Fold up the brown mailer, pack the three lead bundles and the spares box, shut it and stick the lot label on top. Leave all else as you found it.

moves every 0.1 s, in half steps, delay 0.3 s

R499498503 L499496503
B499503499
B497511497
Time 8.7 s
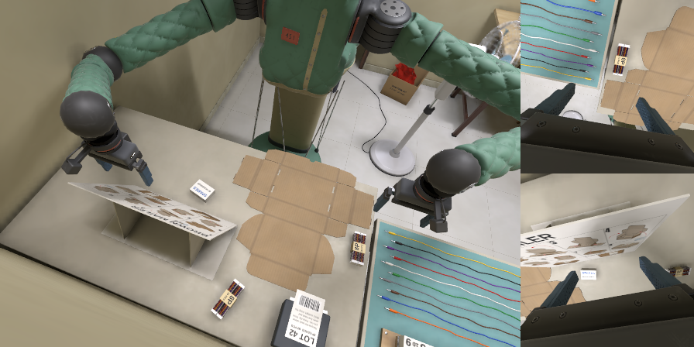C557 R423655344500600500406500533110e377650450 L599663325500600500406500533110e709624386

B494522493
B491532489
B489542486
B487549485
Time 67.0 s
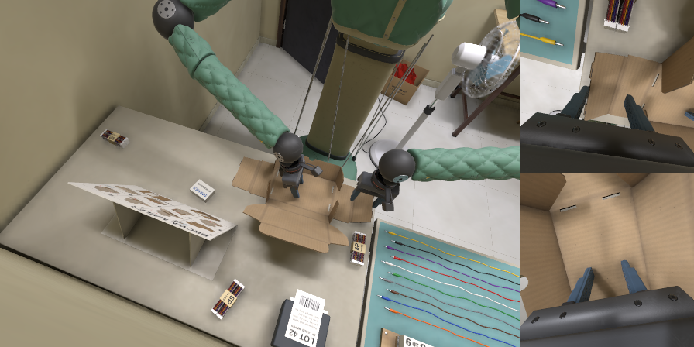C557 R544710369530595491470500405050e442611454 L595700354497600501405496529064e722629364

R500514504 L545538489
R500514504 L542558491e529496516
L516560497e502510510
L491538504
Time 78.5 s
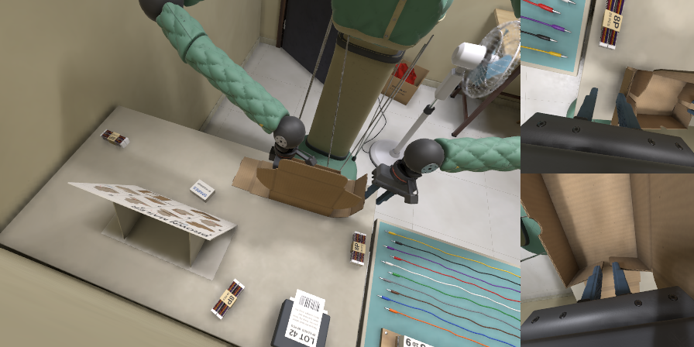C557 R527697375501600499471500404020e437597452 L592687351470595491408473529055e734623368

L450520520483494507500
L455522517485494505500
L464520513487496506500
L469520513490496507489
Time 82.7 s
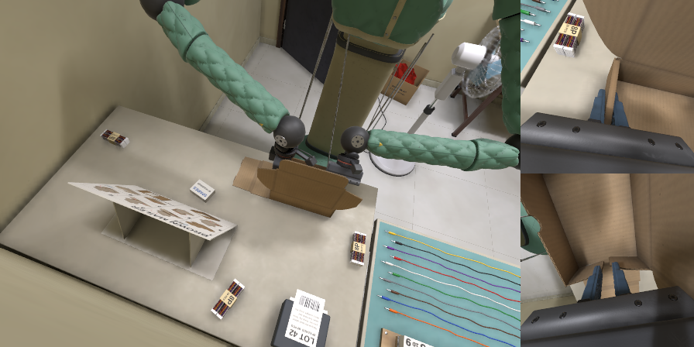C557 R527697375500600499471499404020e438597452 L572706354480574435405500530010e707652376

hold
L496528500494500502510
L496526500494500502517
L496524500
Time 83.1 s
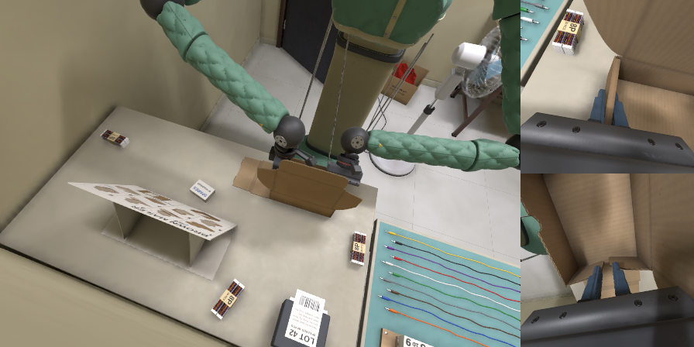C557 R527697375500600499471499404019e438597452 L572706354480574436405500530009e707652376

L497522499492500501500
L502518495484500487500
R497510508 L507518495481498476500
R497492508 L505518496483498481500
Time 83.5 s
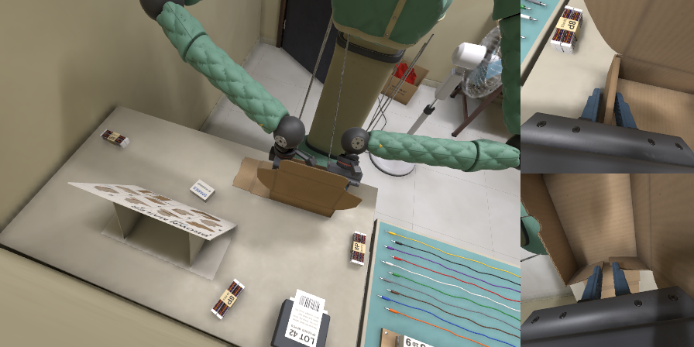C557 R527697375500600499471500404019e438597452 L572706354480575437405501531026e707652376

R495472509503504501506e495482498 L500514496
R485464511502518499500 L497492497489496505500
R474464516502534499510 L495462498494496511504e502494495
R462476523501550497500 L493426505508496514500e508480483
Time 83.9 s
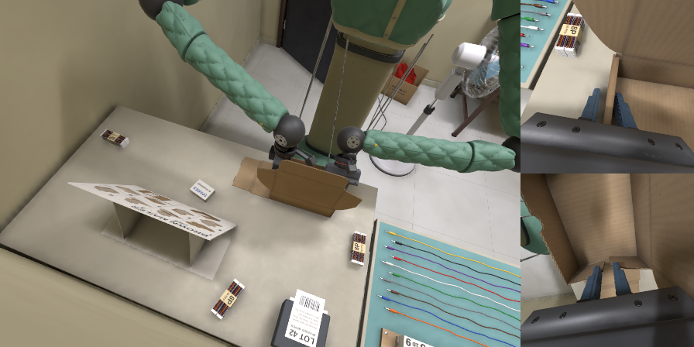C557 R526695376500600500470500405022e437596452 L573706354488575435406512532026e704653375

R457482527501558497506 L494404516524500511506e509470474
R454486529501564497500 L484428522524524500500e506464469
R453488527502564499506 L472466521514548492503e503458462
R453494522502564499500 L465490520507562491500e499454457
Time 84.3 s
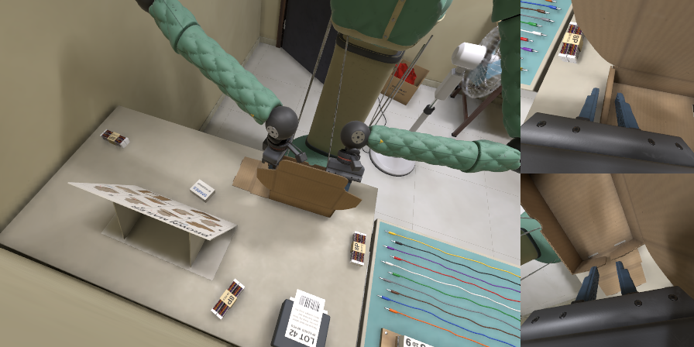C557 R519690379502600501441502419038e432594461 L571694355482579441405502531033e706649372

R456502519501562497506 L465492520507564491503e494454457
R458510514501564497500 L465492520506564489500e490456456
R461518510501564497506 L466492521506564489503e483454455
R465528509502564499500 L466492521506564489500e480454454
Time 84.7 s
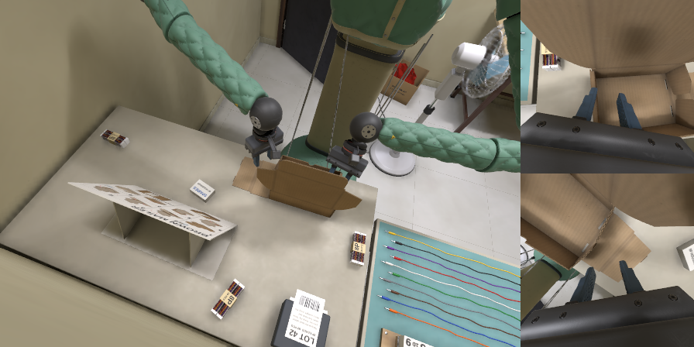C557 R509689384504600500411503454050e428595473 L565690359468585457425504566039e707640364

R464532507500564500505 L468490522507564491500e474452455
R469536505499564498500 L468490522507564491500
R473542503501560497500 L472490521506564489506
R479564502501542497500 L473492523506566489500
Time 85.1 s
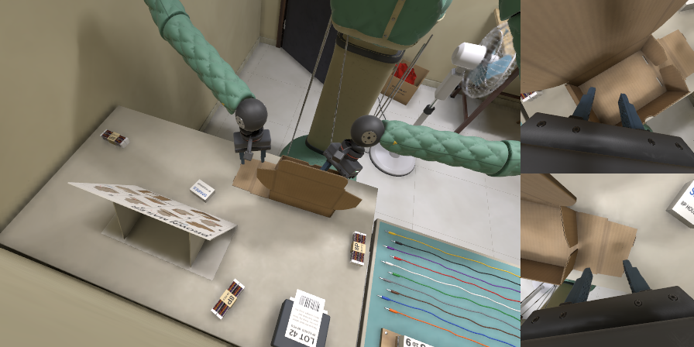C557 R501695385505600499400505504061e426598481 L557688364459589480467506594042e704631355

R487580501500522500500e516538491 L475496522506564489500
R494558501 L477504518506558489500
L480518515505550491500
L488556514504530494500
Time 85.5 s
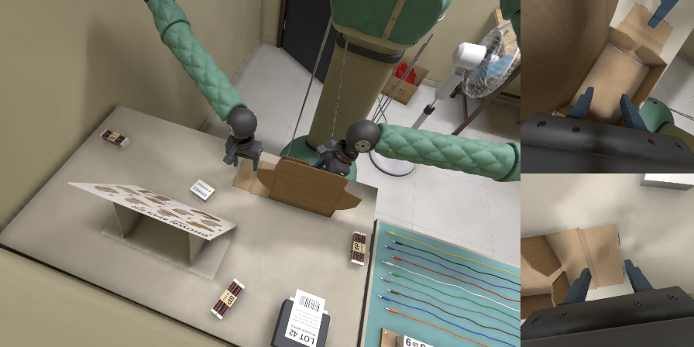C557 R496709385506600498405506530061e428605484 L551687368463593502512503599048e696622347

R503496503 L497588508501512497503e474530511
L502598506e481538517
L502580499e485532515
L503558501
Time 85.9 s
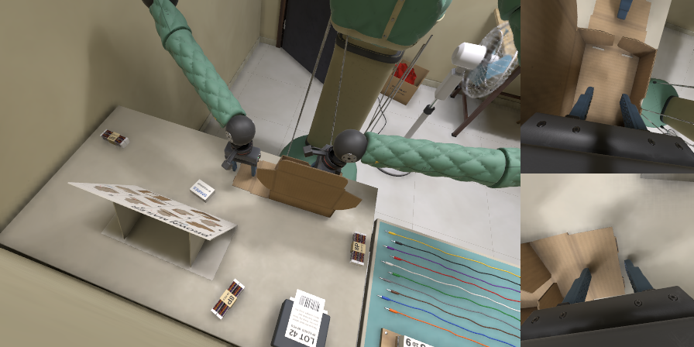C557 R496710386505600498405506530061e428606484 L548700370468594510531500595051e689623346

L500532500
L501514502
L501516502
hold
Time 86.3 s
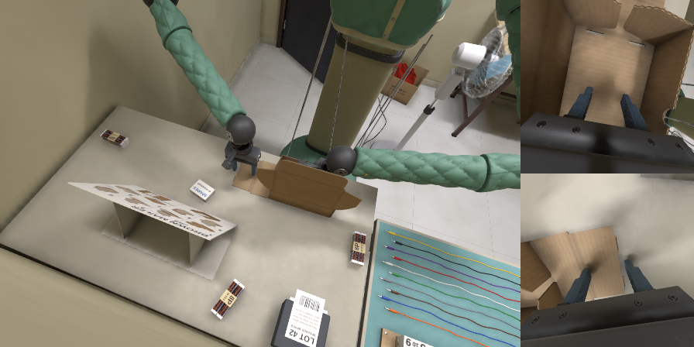C557 R496709386505600498405506530061e428606484 L548709370467594510531500595051e688627348

hold
hold
hold
R502496499
hold
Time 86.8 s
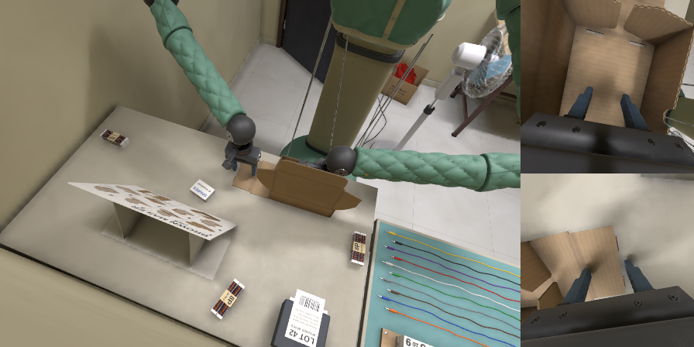C557 R496710385505600498405506530061e429606483 L548709370467594510531500595051e688627348

hold
R503498501
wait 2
R506504498
R510508493500502500500
R515506494 L499516503
R515502495
R515502495 L495516504
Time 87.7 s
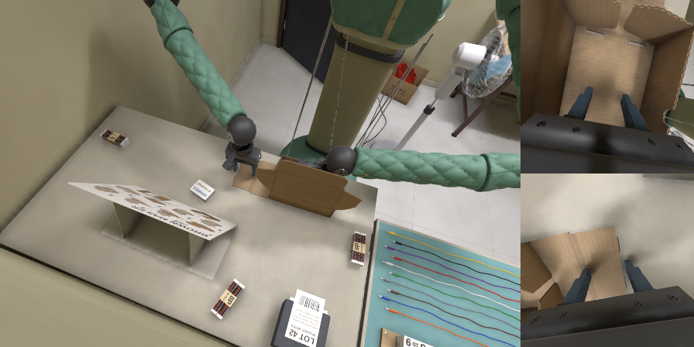C557 R497711385505600498405505531061e429607482 L548709370468594510531500595051e688627348

R517500495 L492516506
R517496495
R515492495
R515484495
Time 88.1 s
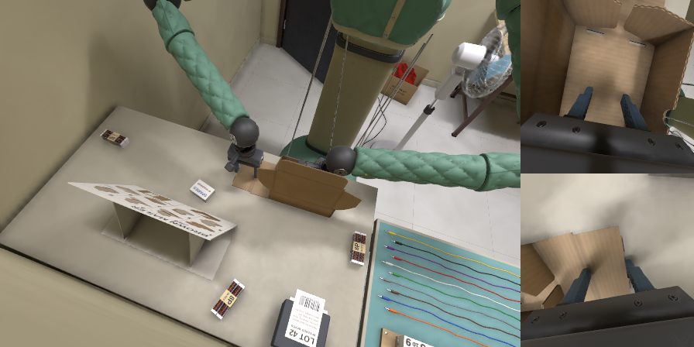C557 R498711384504600499405504531063e430608481 L548709370468594510531500595051e687627348

R518476497
R518472497
R518472497
R520474496
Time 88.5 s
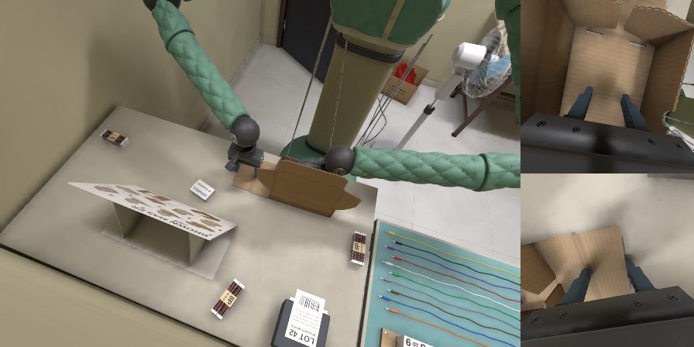C557 R499708384504600499405504531064e430607481 L548709370469594510531500595051e687627348

R520478496
R520482496
R522482495
R522484495
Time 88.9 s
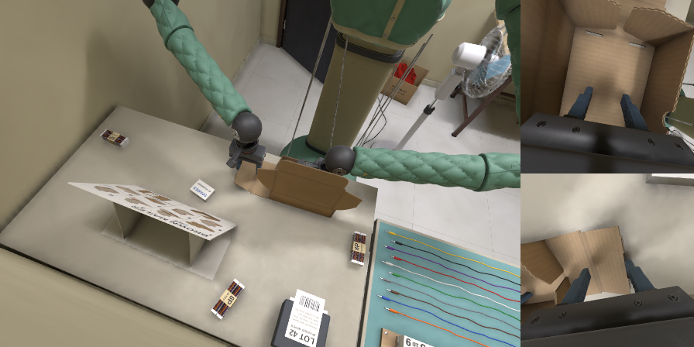C557 R500704384503600499405503531063e429605480 L548709370469594510531500595051e687628348

R524484494
R524486494
R518492497 L495516504
R483512507e497498508 L499516503
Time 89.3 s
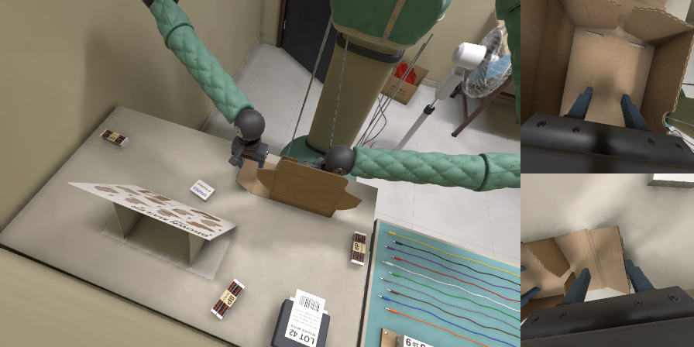C557 R503700383504600499405504531062e429605479 L548709370469594510531500595051e687628348

R453534518e491496526 L503516501
R459552516
R486558508 L503516501
R511540500
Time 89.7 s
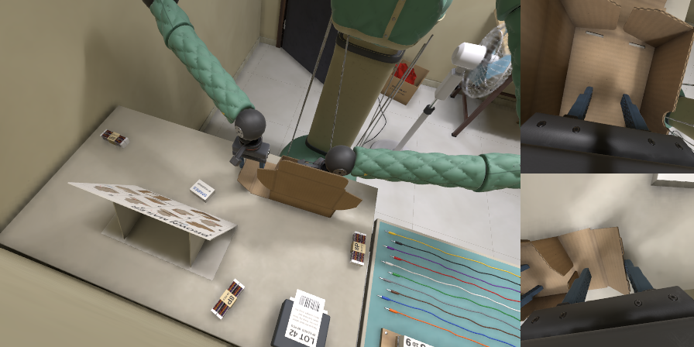C557 R498704384505600498405505531061e428604481 L548709370468594510531500595051e687628348

R515512495 L503516501
R515494495 L501516502
R510488498 L499516503
R510480498
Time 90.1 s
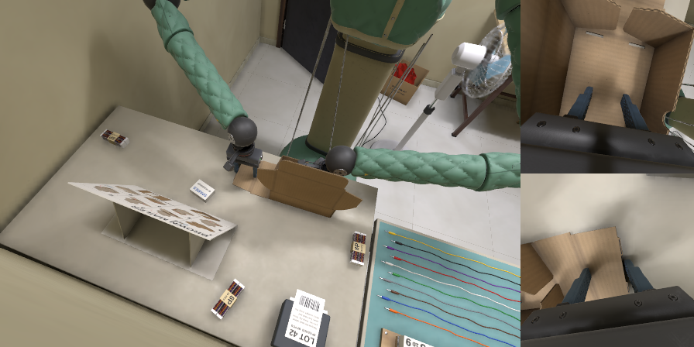C557 R499710384505600498405505531062e430607481 L548709370467594510531500595051e687627348

R510474498
R514466496
R518462497
R524456494
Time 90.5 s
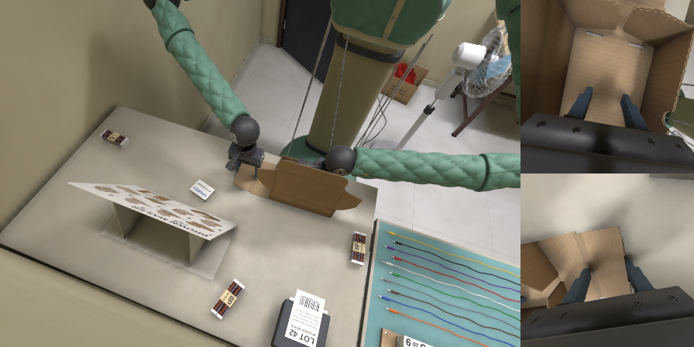C557 R500707384505600498405505531061e429607481 L548709370468594510531500595051e687628348

R527454493500500500484e501486478 L501516502
R527454493 L503516501
R525462492501500502471
R521480493501500506500
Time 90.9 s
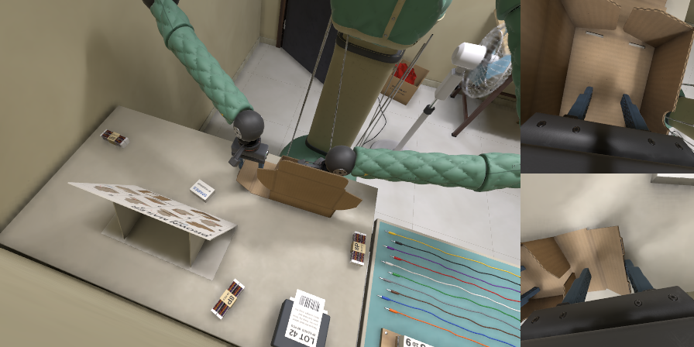C557 R504699383505600498405505531058e429604479 L548709370468594510531500595051e687628348

R517504495501500506485 L503516501
R504536500502500504500
R494560502502500504496
R493564503
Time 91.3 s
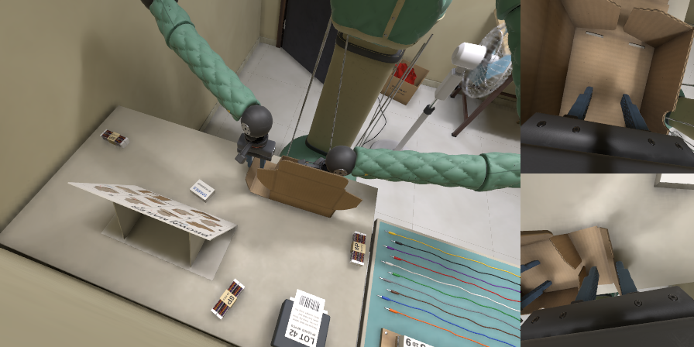C557 R507696382502600499405502531018e430604475 L548709370467594510531500595051e687627348

R499554503e514524487
R501532502
hold
hold
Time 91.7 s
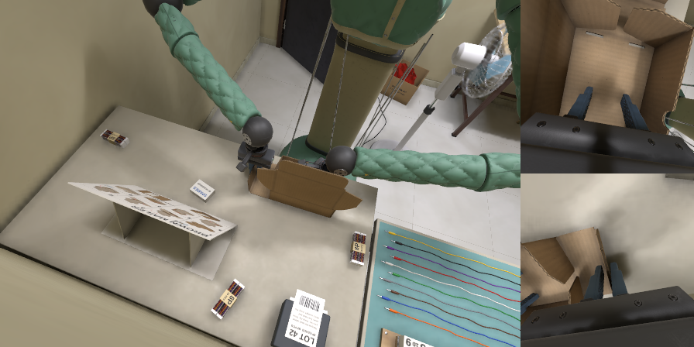C557 R506708382500600500405500531014e433609475 L548709370467594511531500595051e687628348

R503498501500500500486
hold
hold
hold
